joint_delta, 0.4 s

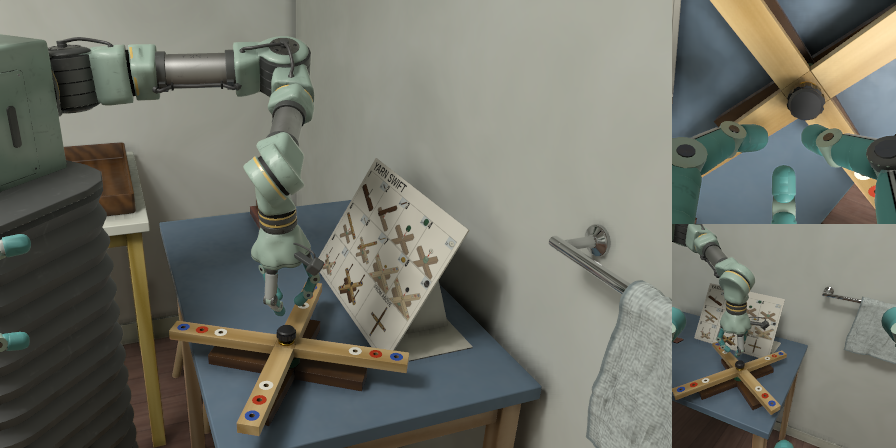R joints 14 29 27 134 -105 95 -118, 390 -200 1168, 43 90 -7, 82 -42 -39, 142, tips 0 -82 147, 71 41 147, -71 41 147. L joints 95 42 -117 112 -124 88 -38, 448 245 909, 0 13 -99, 13 -98 -13, 28, tips 0 23 146, 19 -11 146, -19 -11 145. Torso joints 418. Base. Camera 929 -554 1477, -40 82 -42, 89 45 2

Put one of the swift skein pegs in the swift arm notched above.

L575464393544465654519504t500502501i502499501m498499501 B500500500
